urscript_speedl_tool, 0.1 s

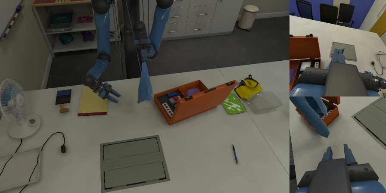R -189 1002 900, 75 66 -9, -21 11 -97, 39. L -1 705 930, 16 41 -90, -99 0 -17, 2. Base. Camera 1182, 0 74 67, 100 0 0

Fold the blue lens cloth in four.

speedl(in_tool([0.052, 0.017, 0.017, 0.27, 0.46, -0.26]), a=5) # right
rq_move(148) # right
speedl(in_tool([0.000, 0.000, 0.000, 0.00, 0.00, 0.00]), a=5) # left
rq_move(255) # left
set_base([0.000, 0.000, 0.00])
